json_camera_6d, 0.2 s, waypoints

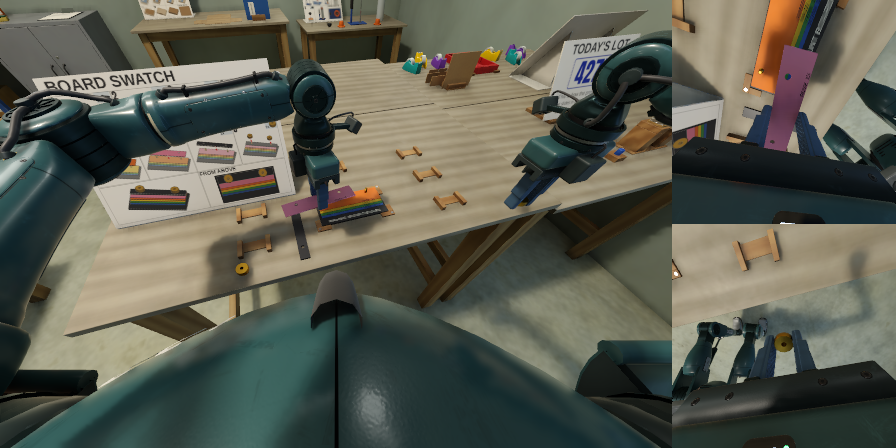R 343 -46 417, 0 63 78, 96 -20 17, 24. L -37 -58 478, 0 63 78, 40 71 -58, 35. Base. Head 0 52. Camera 419, 0 -62 -78
{"right": {"position": [0.343, -0.046, 0.417], "rotation": [-0.265, -0.753, 0.603, 0.964, -0.204, 0.168], "gripper": 0.024}, "left": {"position": [-0.037, -0.058, 0.478], "rotation": [0.917, -0.309, 0.253, 0.400, 0.714, -0.575], "gripper": 0.035}, "base": [0.000, 0.000, 0.000], "head": [0.002, 0.899]}

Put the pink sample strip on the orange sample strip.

{"right": {"position": [0.343, -0.045, 0.417], "rotation": [-0.265, -0.753, 0.603, 0.964, -0.204, 0.169], "gripper": 0.015}, "left": {"position": [0.003, -0.073, 0.498], "rotation": [0.942, -0.260, 0.210, 0.335, 0.739, -0.585], "gripper": 0.027}, "base": [0.000, 0.000, 0.000], "head": [0.002, 0.899]}
